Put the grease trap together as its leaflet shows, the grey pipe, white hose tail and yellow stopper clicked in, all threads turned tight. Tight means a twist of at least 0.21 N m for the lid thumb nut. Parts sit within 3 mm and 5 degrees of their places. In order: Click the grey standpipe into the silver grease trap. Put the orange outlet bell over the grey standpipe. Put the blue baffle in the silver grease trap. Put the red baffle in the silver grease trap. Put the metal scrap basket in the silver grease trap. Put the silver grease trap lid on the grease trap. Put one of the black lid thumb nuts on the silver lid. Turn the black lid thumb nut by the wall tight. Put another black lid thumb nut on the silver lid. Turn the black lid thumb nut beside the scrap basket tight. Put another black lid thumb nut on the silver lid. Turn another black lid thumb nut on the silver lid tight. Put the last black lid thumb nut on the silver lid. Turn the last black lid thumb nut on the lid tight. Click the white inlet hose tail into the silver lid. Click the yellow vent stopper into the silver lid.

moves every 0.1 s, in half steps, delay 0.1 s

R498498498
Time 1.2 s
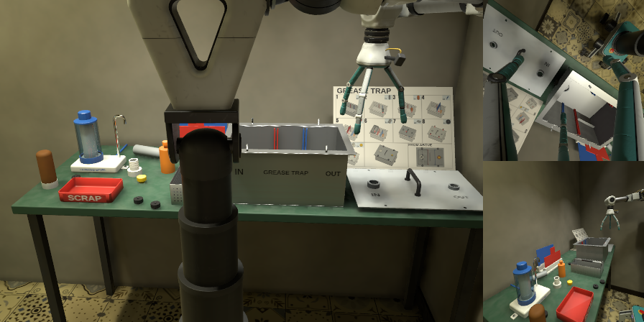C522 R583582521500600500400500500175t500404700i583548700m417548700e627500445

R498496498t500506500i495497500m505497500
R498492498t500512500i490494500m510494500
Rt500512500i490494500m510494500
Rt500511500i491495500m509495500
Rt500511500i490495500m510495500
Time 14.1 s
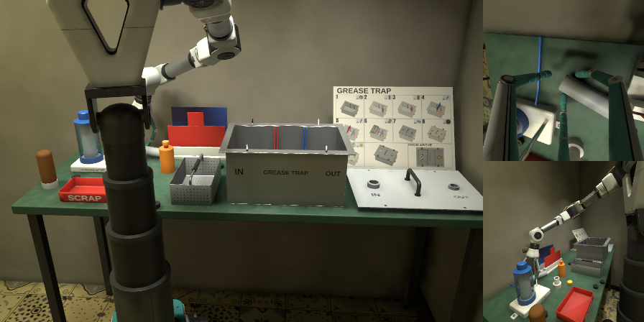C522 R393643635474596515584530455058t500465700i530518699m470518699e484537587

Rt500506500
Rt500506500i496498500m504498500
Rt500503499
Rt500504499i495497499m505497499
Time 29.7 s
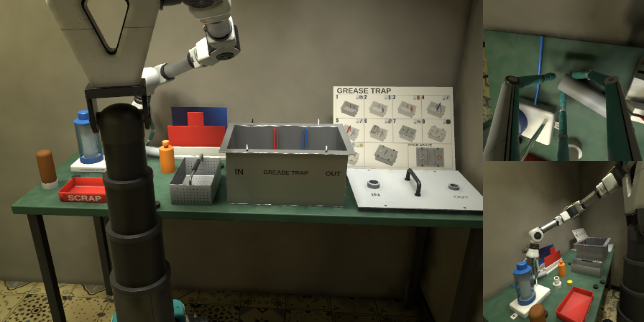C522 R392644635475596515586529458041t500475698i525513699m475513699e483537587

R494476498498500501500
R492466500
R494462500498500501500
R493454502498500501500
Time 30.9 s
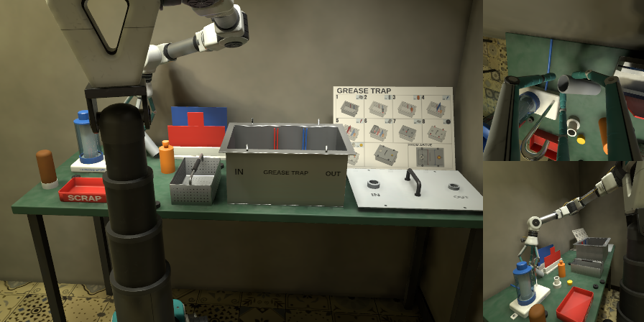C522 R395624633475596508587526458041t500475698i525513699m475513699e491528590

R547484480486494477500
R545492480488494478500
R543496481489496480500
R536500483491496481500
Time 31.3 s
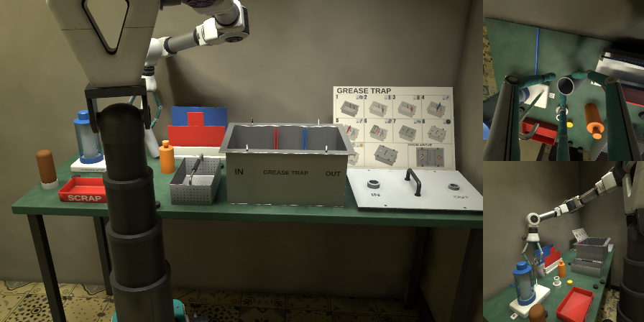C522 R405621629488599498591510460041t500475698i525512699m475512699e490524591

R532502484490496483500
R520502487
hold
R501500496
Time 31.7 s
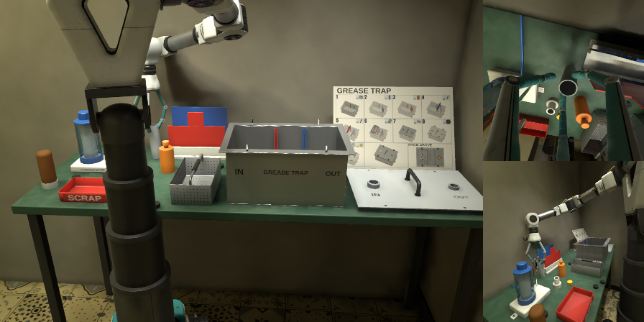C522 R411621627497600493592501462041t500475698i525512699m475512699e489523592

R499500498501500498500
hold
hold
hold
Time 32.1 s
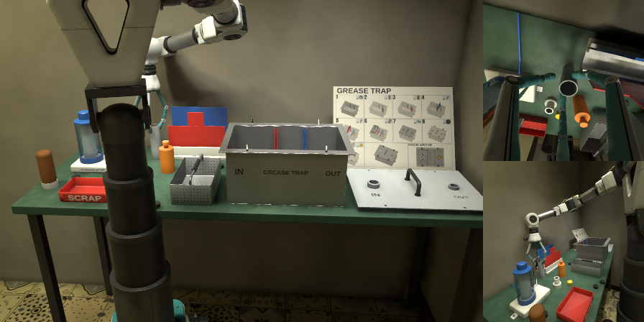C522 R411621626497600493592500462041t500475698i525512699m475512699e489523592

hold
hold
hold
hold
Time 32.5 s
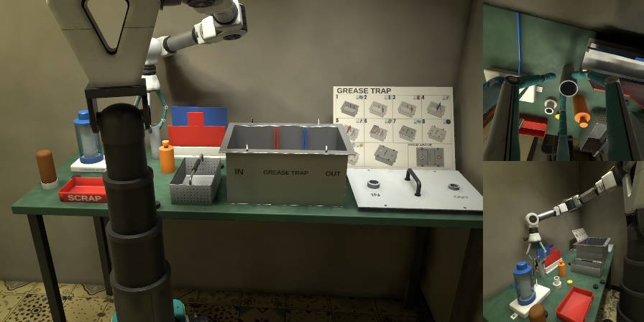C522 R411621626498600493592500462041t500475698i525512699m475512699e489523592

hold
hold
hold
hold
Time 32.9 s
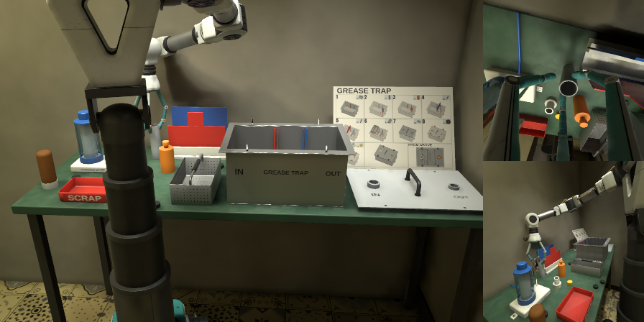C522 R411621626498600493592500462041t500475698i525512699m475512699e489523592

hold
hold
hold
hold
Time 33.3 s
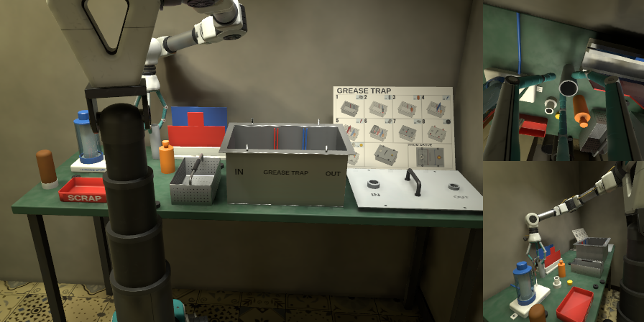C522 R411621626498600493592500462041t500475698i525512699m475512699e489523592

hold
hold
hold
hold
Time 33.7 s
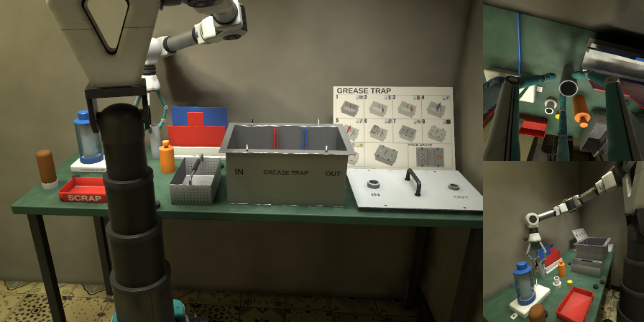C522 R411621626498600493592500462041t500475698i525512699m475512699e489523592

Rt500497501i499501500m501501500
Rt500492501i504504500m496504500
Rt500489501i507506501m493506501
Ri507505500m493505500
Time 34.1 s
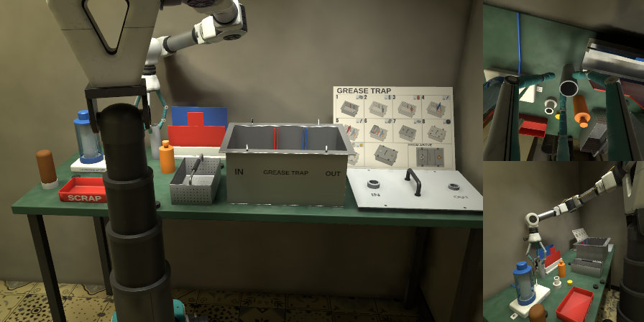C522 R411622626498600493592500462049t500469699i527515699m473515699e489523592

Rm496502500
Ri501501500
hold
hold
